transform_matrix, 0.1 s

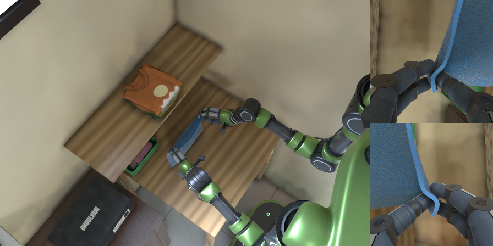R 615 -130 1017, 90 33 -28, 30 0 95, 0, tips 0 -7 147, 12 7 148, -12 7 147. L 617 82 1022, 90 -32 -28, -30 0 -95, 0, tips 0 9 147, 12 -4 148, -12 -6 148. Base. Camera 191 496 2493, 28 -34 -90, -81 -58 -4
right matrix: -0.313 0.297 0.902 0.615 0.945 0.002 0.327 -0.130 0.095 0.955 -0.281 1.017; gripper: 0.000; thumb: 0.000 -0.007 0.147; index: 0.012 0.007 0.148; middle: -0.012 0.007 0.147
left matrix: -0.307 -0.297 0.904 0.617 -0.947 0.000 -0.322 0.082 0.096 -0.955 -0.281 1.022; gripper: 0.000; thumb: 0.000 0.009 0.147; index: 0.012 -0.004 0.148; middle: -0.012 -0.006 0.148
base: 0.000 0.000 0.000

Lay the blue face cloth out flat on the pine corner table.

right matrix: -0.313 0.296 0.902 0.615 0.945 0.002 0.327 -0.130 0.095 0.955 -0.281 1.018; thumb: 0.000 0.007 0.140; index: 0.012 -0.006 0.142; middle: -0.012 -0.003 0.143
left matrix: -0.307 -0.297 0.904 0.616 -0.947 0.000 -0.322 0.082 0.096 -0.955 -0.281 1.022; thumb: 0.000 -0.006 0.140; index: 0.012 0.008 0.142; middle: -0.012 0.005 0.142
